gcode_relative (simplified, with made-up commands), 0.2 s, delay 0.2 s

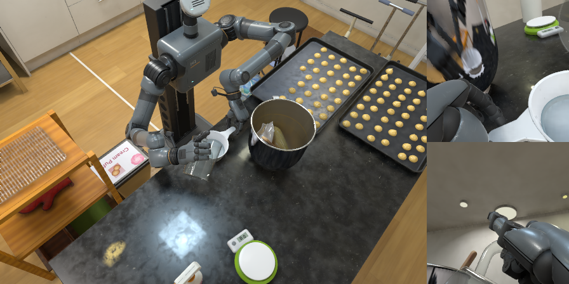R 533 -343 212, 61 77 -17, 45 -15 88, 0, tips 68 95 79, 25 42 60, 6 42 54, -14 42 48. L 453 -148 61, 0 -34 -94, -100 1 0, 14, tips 17 -26 124, 25 -67 125, 6 -45 64, -14 -43 56. Camera 902 -769 1111, -37 41 -83, 72 69 2

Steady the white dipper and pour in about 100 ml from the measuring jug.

T2 G91 G1 X0.0 Y0.0 Z0.0 A0.0 B0.0 C0.0 S0.0
